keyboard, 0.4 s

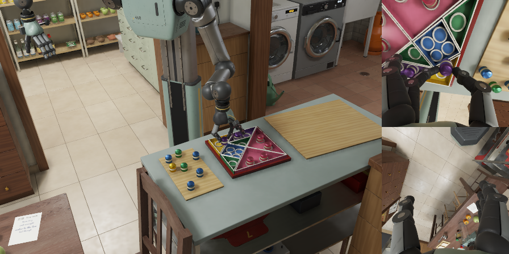R -735 564 1583, 0 100 0, 87 0 -49, 126, tips 0 -75 145, 23 74 147, 0 74 147, -23 74 147. L 97 902 1314, 4 100 2, -87 4 -50, 25, tips 0 23 145, 23 -88 140, 0 -19 147, -23 -88 140. Base. Camera 1817, -3 54 84, 100 6 0

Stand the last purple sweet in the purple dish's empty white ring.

L> d79 f2 w81 q17 x15
